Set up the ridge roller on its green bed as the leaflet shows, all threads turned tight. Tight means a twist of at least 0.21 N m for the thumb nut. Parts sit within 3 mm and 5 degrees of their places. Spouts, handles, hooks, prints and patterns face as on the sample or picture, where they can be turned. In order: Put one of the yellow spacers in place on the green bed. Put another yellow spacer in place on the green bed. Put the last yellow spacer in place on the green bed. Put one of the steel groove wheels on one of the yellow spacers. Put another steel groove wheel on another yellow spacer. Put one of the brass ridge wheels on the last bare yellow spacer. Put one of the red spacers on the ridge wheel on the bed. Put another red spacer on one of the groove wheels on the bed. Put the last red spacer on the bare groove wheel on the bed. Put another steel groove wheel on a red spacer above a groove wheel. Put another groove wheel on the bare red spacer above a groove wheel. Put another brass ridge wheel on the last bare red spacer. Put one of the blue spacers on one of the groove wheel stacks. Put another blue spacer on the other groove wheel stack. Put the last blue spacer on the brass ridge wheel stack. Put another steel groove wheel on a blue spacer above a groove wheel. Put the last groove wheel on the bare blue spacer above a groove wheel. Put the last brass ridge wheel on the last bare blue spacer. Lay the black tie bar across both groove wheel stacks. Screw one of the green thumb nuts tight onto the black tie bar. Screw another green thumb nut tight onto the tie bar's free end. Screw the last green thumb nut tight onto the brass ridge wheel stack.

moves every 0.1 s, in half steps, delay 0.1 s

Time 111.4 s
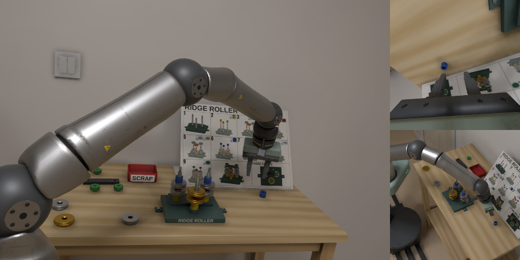C515 R568602513506594535402500518040e500527432

R546542525504510499500
R521534512502504499500
R506518506
hold
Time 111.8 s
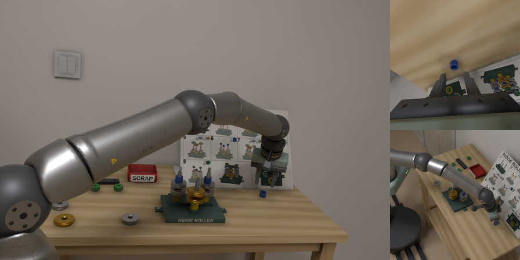C515 R574610517508593536403500523040e504538435

hold
hold
R500516500
R500530500
R499534498
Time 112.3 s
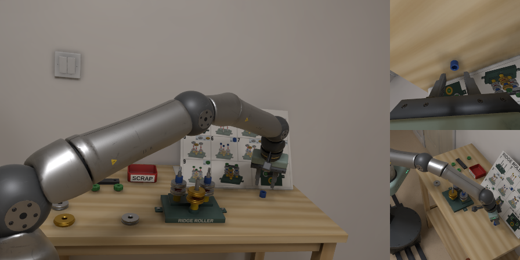C515 R574612517509593536403500523040e504540435

R499530498
R500522500
R501514502
R500506500
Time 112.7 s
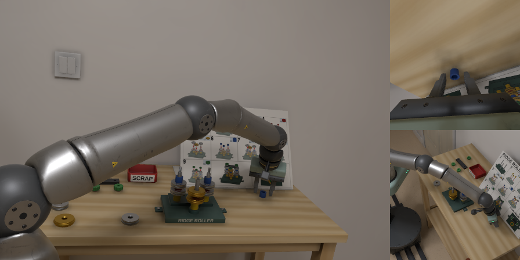C515 R574618517509593536403500523040e505541436

hold
hold
R500500500500500500470
hold
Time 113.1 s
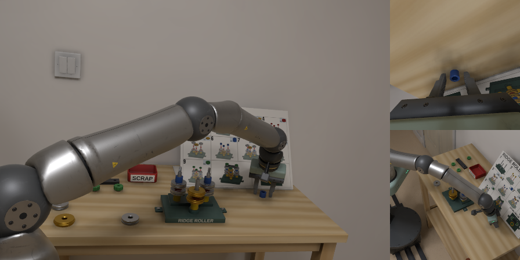C515 R574618517509593536403500523036e505541436

hold
hold
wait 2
R494476495
R486454490500498500500
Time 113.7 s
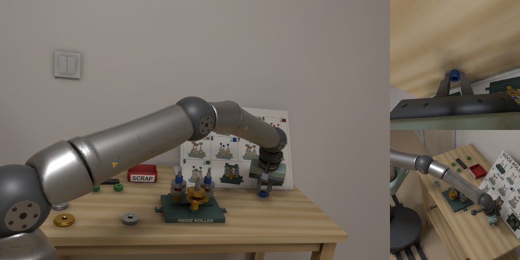C515 R574618517509593536403500523021e504539435

R466442473500492500500
R445444459500488500500
R431444448500488500500
R426454446498486501500
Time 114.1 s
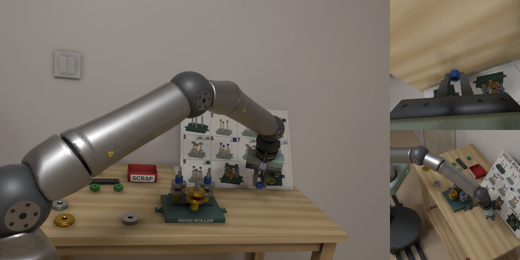C515 R565605510507592537401501516021e498518427

R426460446499484503500
R425462444501484502500
R425462444500484500500
R425462442498484501500
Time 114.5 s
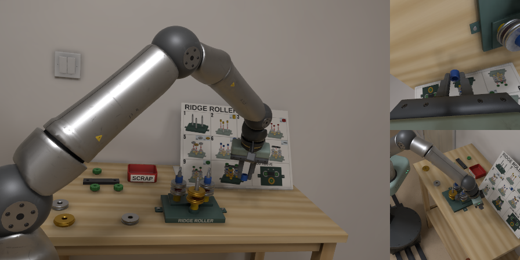C515 R548596497503592538400501505021e489500414

R425462444499486503500
R425462444499486503500
R425464444498484501500
R424466445498484501500
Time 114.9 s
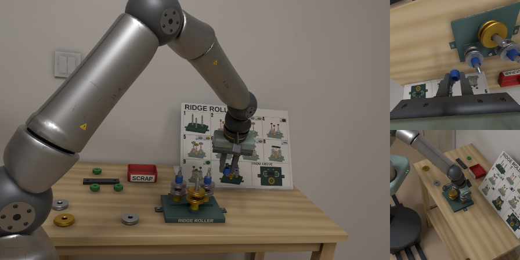C515 R531588484498593538400501494021e478488402

R424474445501484502500
R431486447501486502500
R453506465499490503500
R476520485
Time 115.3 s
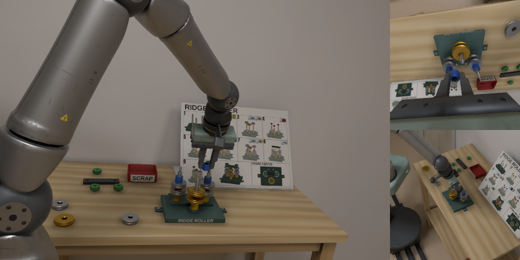C515 R516583472494593537401501483021e467481394

R492518496
R499506498500498500500
hold
hold
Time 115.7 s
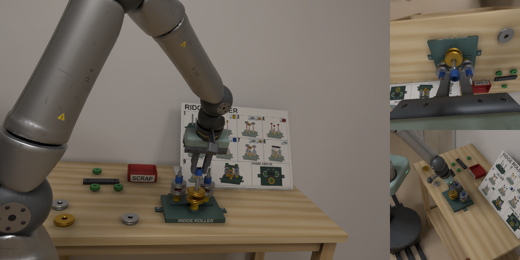C515 R514586471493593537402500481021e468481394

R500508500
R500518500
R500524500
R500526500
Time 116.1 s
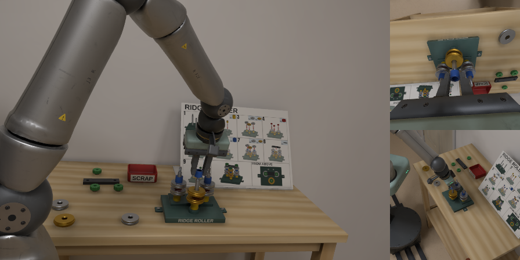C515 R514589471493593537402500481021e469482395

R500530500
R500532500e512508513
R500526500
R500518500
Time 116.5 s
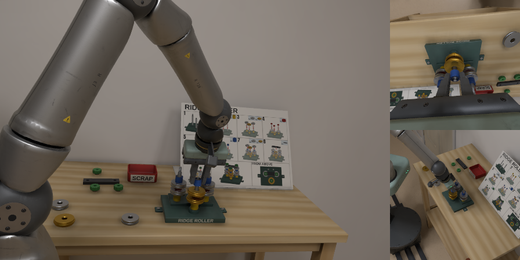C515 R514595471493593537402500481021e472484397

R502512499
R500506500500502500511
hold
hold
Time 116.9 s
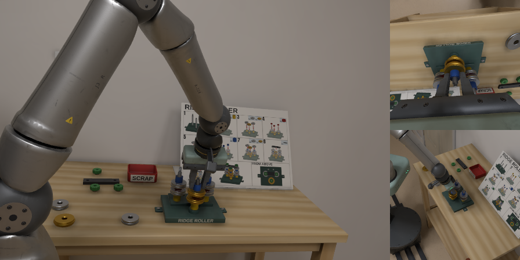C515 R514597471493593537402500482032e473484397

hold
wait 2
R500474500
R497448499
R483436493496498499500
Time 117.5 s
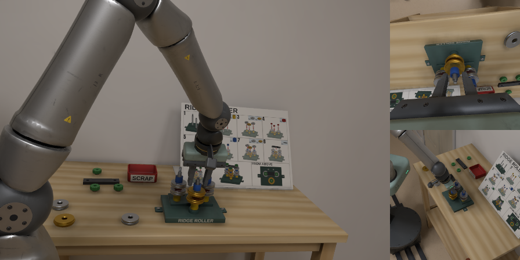C515 R514592471493593537402500482032e470482396

R465444488491500499532
R441484479484500497500
R422528472480500496500
R418550472478500497500
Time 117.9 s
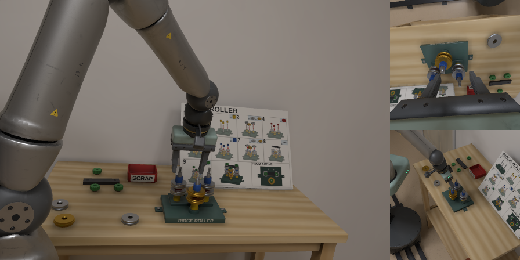C515 R502588466496596527402501481064e459478393

R417552470478500497500
R417554470478500497500
R417554470479500498500
R419552471480500498500
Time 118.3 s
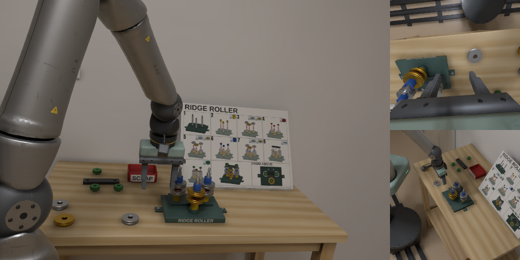C515 R483600459498599510402500481064e454478396

R427550475482500497500
R450546482487500498500
R479538492494500500500
R492520496
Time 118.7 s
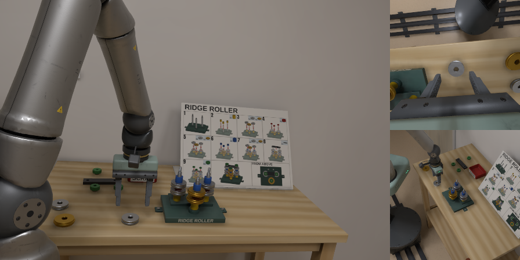C515 R472610455500600500402500481064e454480403

hold
R500500500
hold
hold
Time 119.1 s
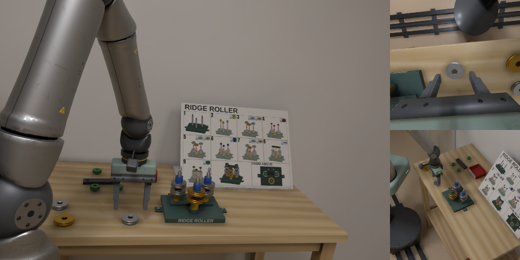C515 R472611455500600500402500481064e454480403

hold
R501514502
R501528502
R500534500
R502532499
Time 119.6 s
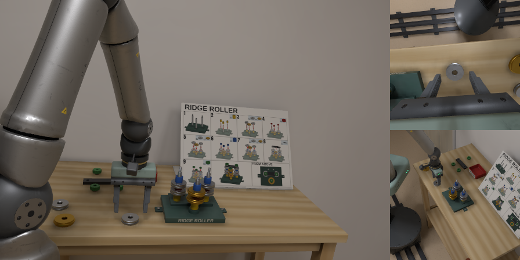C515 R472615455500600500402500481064e457482407

R500526500
R500516500
R500506500
hold
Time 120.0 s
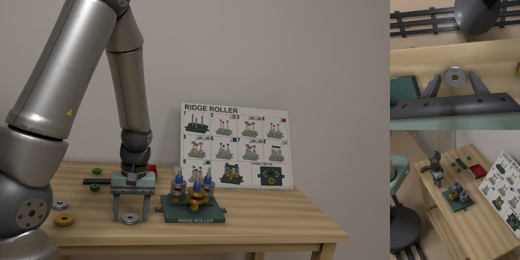C515 R472620455500600500402500481064e459483410

hold
R499500498499500498470
hold
hold
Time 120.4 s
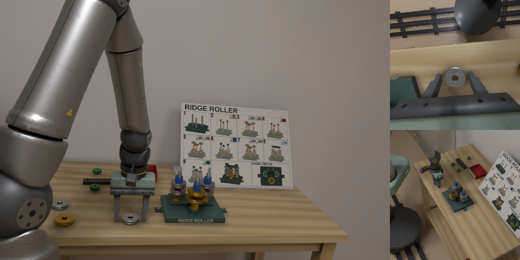C515 R472620455501600500402501481044e458483410

hold
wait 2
R501474502
R505446503
R515424508
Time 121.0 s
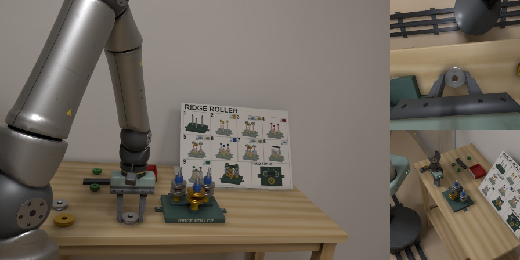C515 R472616455501600500402501481044e456481406

R526412517
R543414524
R558426532
R572440542
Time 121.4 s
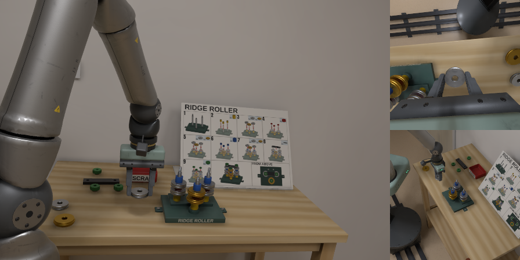C515 R480597460501600500402501481044e453478398

R582454545
R586462546
R586466546500500500500
R585468549
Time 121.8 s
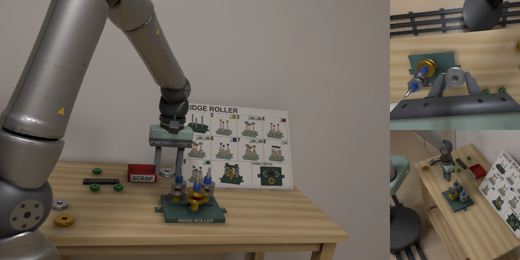C515 R500586471500600500402500481044e461481404

R587472548
R587480548
R580490546
R554510531
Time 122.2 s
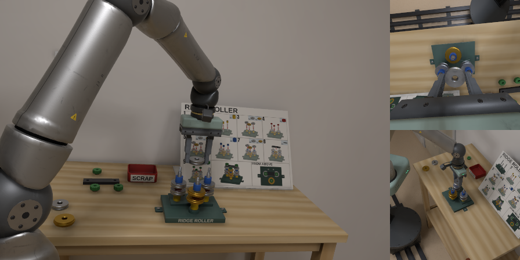C515 R519581482500600500402500481044e472489413

R528524514
R510516505
R503504501
R500500500
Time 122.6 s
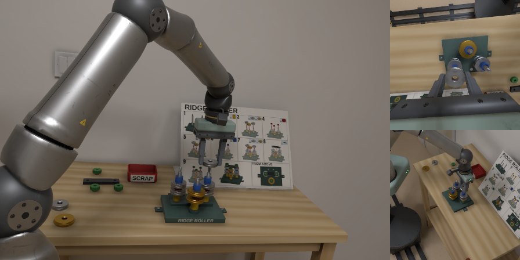C515 R523585484500600500402500481044e475492415

hold
R500502500
R500508500
R500514500
R500518500
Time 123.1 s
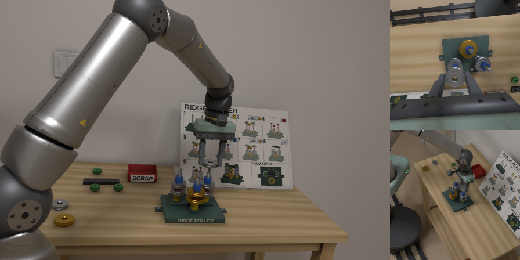C515 R523587484500600500402500481044e475492416

R499520498
R500522500
R500520500
R498520501
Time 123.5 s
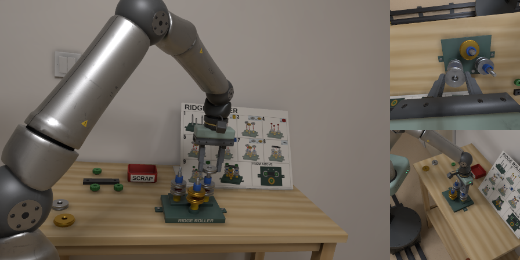C515 R523591484500600500402500481044e476493417

R500518500
R500510500
R500504500500500500512
hold
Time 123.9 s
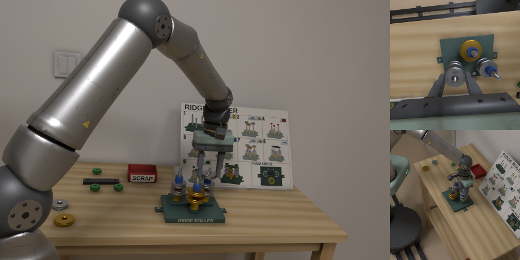C515 R523594484500600500402500481044e477494418

hold
hold
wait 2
R497474499500500500508
R491448499
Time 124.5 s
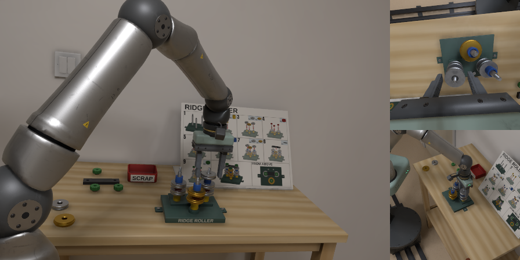C515 R522592484500600500402500481056e476493417

R464438493
R433446488
R409472483
R400502482
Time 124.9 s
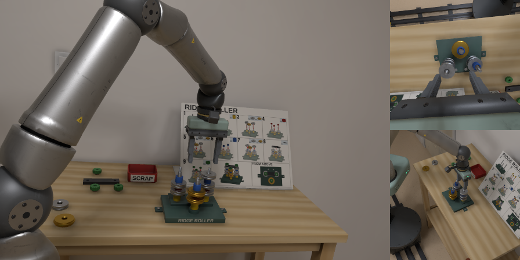C515 R512581482501600500402501481064e467486410

R398518482
R398524482
R398526482
R398526482
